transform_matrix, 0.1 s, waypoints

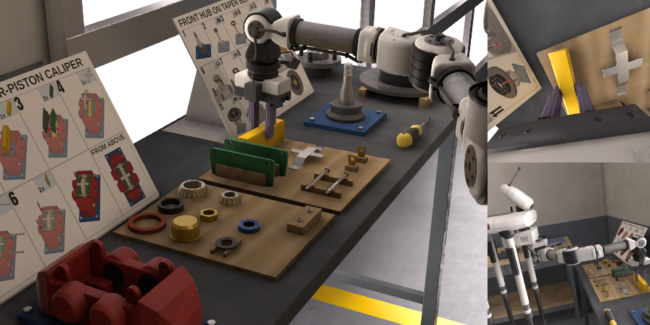R 830 -261 931, 1 0 -100, -100 0 -1, 27. Base. Camera -45 1046 1536, 53 -75 -40, -82 -58 0
matrix: -0.005 -1.000 0.009 0.830 -1.000 0.005 0.001 -0.261 -0.002 -0.009 -1.000 0.931; gripper: 0.027
base: 0.000 0.000 0.000

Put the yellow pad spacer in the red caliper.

matrix: 0.009 -1.000 0.012 0.830 -1.000 -0.009 -0.001 -0.261 0.001 -0.012 -1.000 0.956; gripper: 0.000
base: -0.001 0.000 0.000
